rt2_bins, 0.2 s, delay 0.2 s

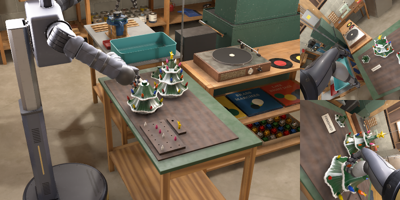R 469 -35 945, 18 -29 -94, 90 44 4, 5, tips 15 36 125, 24 55 126, 6 58 126, -10 42 57, -21 42 52. L 520 241 1308, 0 0 -100, -100 0 0, 96, tips 15 12 123, 21 -106 124, 4 -106 125, -13 -107 122, -28 -104 102. Base. Camera -143 -1928 2037, 30 80 -52, 94 -35 -1

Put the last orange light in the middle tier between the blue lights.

0 128 128 130 128 128 128 203 128 125 128 128 132 128 128 130 128 128 128 131 128 128 130 128 128 128 128 128 128 0 128 128 128 128 128 128 128 128 128 128 128 128 128 128 128 128 128 128
